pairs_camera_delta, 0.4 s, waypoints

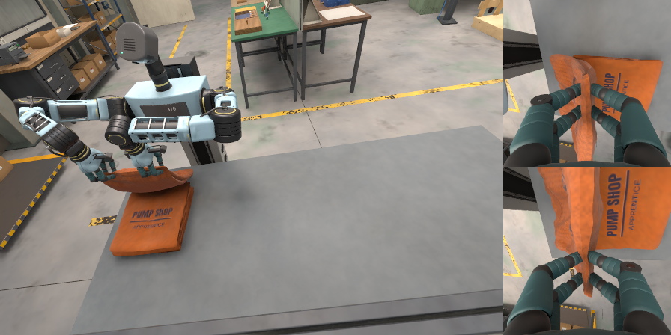R -535 28 878, 13 52 84, 1 85 -53, 1, tips 18 -11 129, 19 7 128, -19 8 129, -19 -11 130. L -351 9 862, 13 52 84, 6 84 -53, 3, tips 19 9 128, 19 -10 129, -19 -10 129, -19 9 128. Base. Camera 1635, -13 -69 -71

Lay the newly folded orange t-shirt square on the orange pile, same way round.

R: position x=+18 y=+159 z=+8 rotation rx=+9.0 ry=-1.0 rz=-0.8 grip=-1 thumb thumb_x=+0 thumb_y=+18 thumb_z=-9 index index_x=+0 index_y=-26 index_z=-16 middle middle_x=+0 middle_y=-28 middle_z=-18 ring ring_x=+0 ring_y=+31 ring_z=-20 | L: position x=+17 y=+159 z=+7 rotation rx=+9.0 ry=-1.1 rz=-0.5 grip=-3 thumb thumb_x=-1 thumb_y=-17 thumb_z=-8 index index_x=+0 index_y=+29 index_z=-18 middle middle_x=+0 middle_y=+29 middle_z=-18 ring ring_x=+0 ring_y=-27 ring_z=-17
